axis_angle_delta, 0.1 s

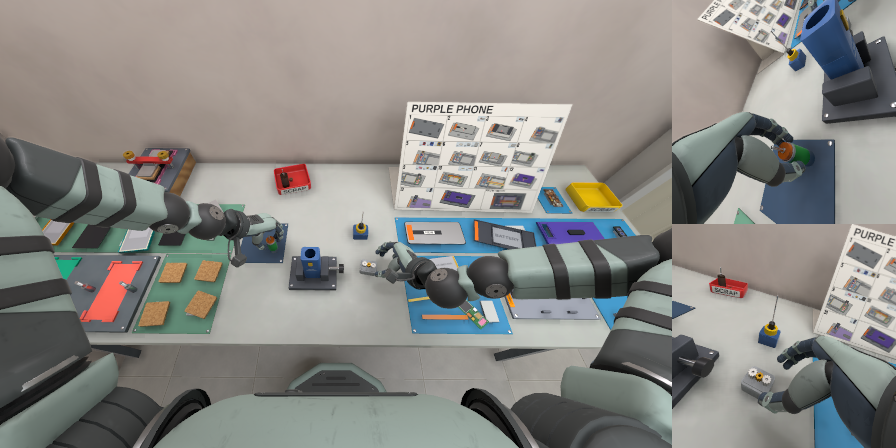R 406 -111 48, 11 55 -83, 98 -20 0, 46, tips 13 10 105, 20 69 106, 5 68 105, -8 34 55. L 467 172 49, 0 -1 -100, -70 71 0, 27, tips 13 -20 104, 20 -59 105, 5 -60 106, -8 -34 55. Base. Head 0 55. Camera 126 0 621, 57 0 -82, 0 -100 0

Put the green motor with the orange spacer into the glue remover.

right position: 0.0 0.0 0.0; gripper: 4.6; thumb: 0.0 0.0 -0.1; index: 0.0 0.0 0.0; middle: 0.0 0.0 0.0; ring: 0.0 0.1 0.1
left position: 0.0 0.0 0.0; gripper: 2.1; thumb: 0.0 -0.4 0.0; index: 0.0 0.4 0.0; middle: 0.0 0.6 -0.1; ring: 0.0 0.0 0.0
head: 0.1 0.0
